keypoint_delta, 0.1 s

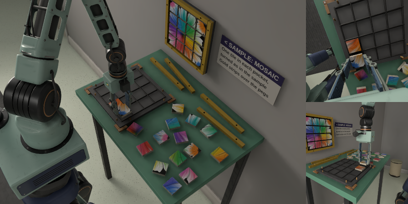R -122 978 832, 0 100 0, 80 0 60, 46. Base. Camera 1035, 0 75 66, 100 0 0

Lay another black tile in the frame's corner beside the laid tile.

R500503502507500504493500492 B500500500
